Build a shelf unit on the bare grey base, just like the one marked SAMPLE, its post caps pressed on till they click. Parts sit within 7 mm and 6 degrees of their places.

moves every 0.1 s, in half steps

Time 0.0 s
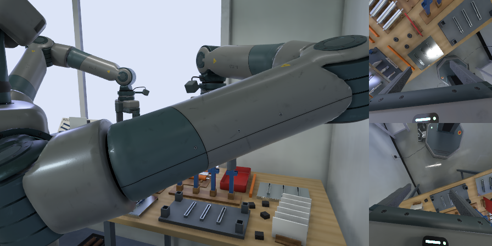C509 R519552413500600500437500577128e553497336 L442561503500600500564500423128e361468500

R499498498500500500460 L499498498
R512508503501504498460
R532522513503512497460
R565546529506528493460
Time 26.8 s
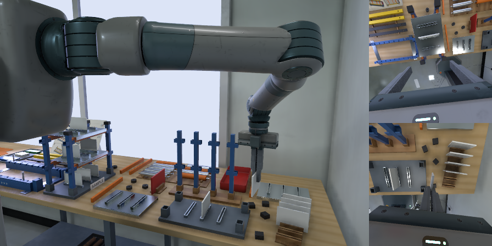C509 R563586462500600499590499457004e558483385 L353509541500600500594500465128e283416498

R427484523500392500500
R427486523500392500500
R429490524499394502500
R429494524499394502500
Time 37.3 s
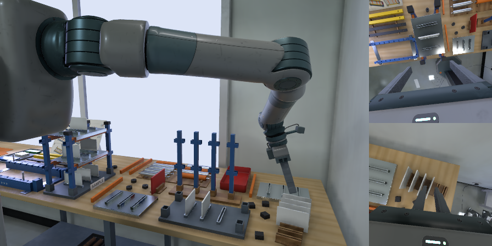C509 R598597461531595489467499406025e558489397 L353509541500600500594500465128e283416498

R511544489499540496500
R504540495
R499528496
hold
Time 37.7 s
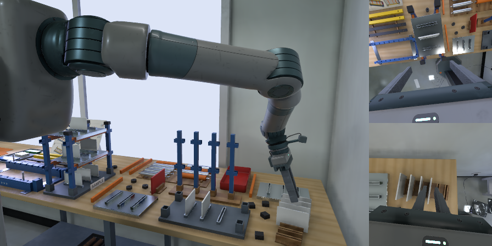C509 R600604460530594483451500413025e557494403 L353509541500600500594500465128e283416498

hold
hold
hold
R498518499
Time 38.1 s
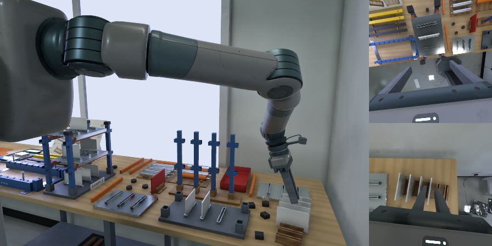C509 R600605459530594483451500413025e557494403 L353509541500600500594500465128e283416498

R498542499
R498562499500502500500e489532539
R498570499
R498566499
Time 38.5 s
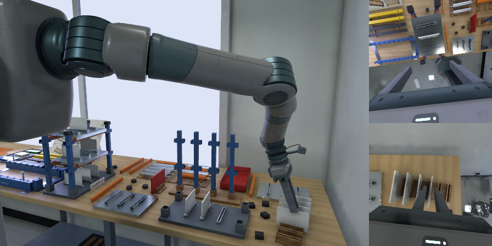C509 R600615460529594482450499413025e555498408 L353509541500600500594500465128e283416498

R498556499502500499500
R499534498
hold
R498502499
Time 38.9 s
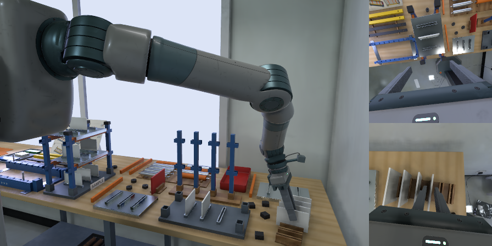C509 R600621460530594483450500413025e554502410 L353509541500600500594500465128e283416498

R498498499500500500475
R498498499
R498500499
hold
hold
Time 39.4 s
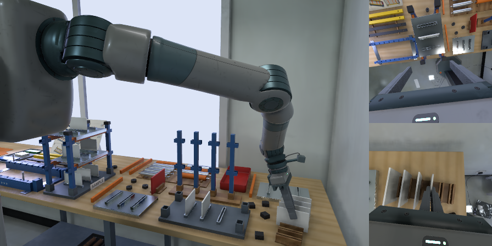C509 R600621460530594483450500413004e554503411 L353509541500600500594500465128e283416498

hold
R499474498
R496446499500498500500
R496412499500492500500
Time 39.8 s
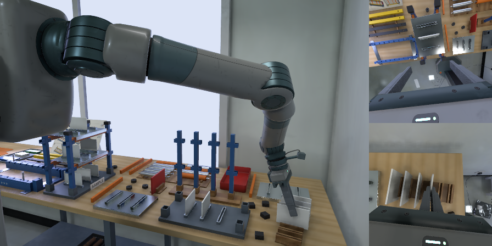C509 R600616460530594483450500413004e555501409 L353509541500600500594500465128e283416498

R485392502500482500500
R452388507500460500500
R415394516500436500500e515440425
R381414525500416500500e510450426
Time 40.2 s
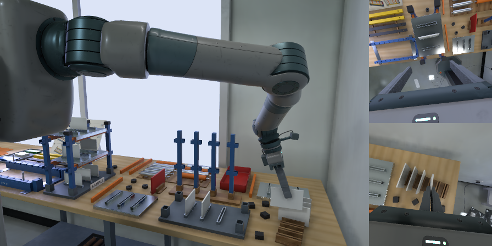C509 R592599462534594491473501404004e558491398 L353509541500600500594500465128e283416498

R361436530500404500500e505468437
R353458534498396501500e503480453
R353472536498392501500e500490463
R356490539499392502500e500498479
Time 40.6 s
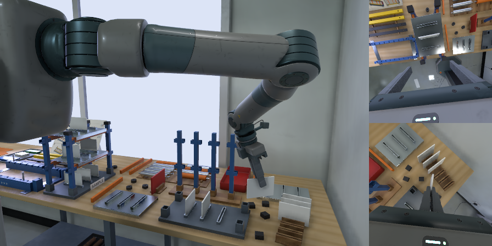C509 R569592467533594510531499405004e558486388 L353509541500600500594500465128e283417498

R357506543499392502500e500504494
R357532543499394502500e501508519
R360554542499396502500e499516539
R380576535501408502500e497528549
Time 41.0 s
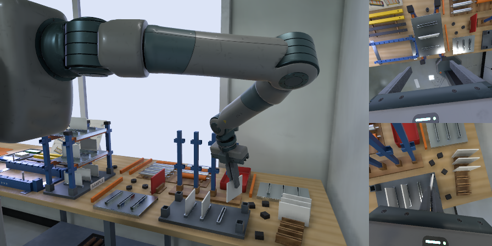C509 R546598475521594526579499439004e558488389 L353509541500600500594500465128e283417498

R409588527501424502500e495532555
R446584514502450501500
R472570505502472501500
R488542499
